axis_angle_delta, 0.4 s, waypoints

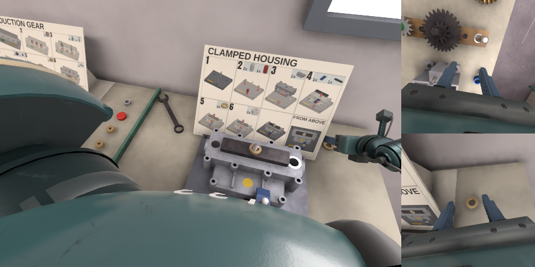R 651 -72 914, 59 39 -71, 55 -84 0, 58. L 29 694 943, 2 -8 -100, -95 -31 1, 48. Base. Head 38 52. Camera 89 46 1420, 49 38 -79, 62 -79 0

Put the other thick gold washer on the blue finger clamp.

right position: 0.2 0.0 -0.4
left position: -6.1 1.8 -4.0; rotation: 0.54 0.11 -0.83 7.3
base: 0.0 0.0 0.0
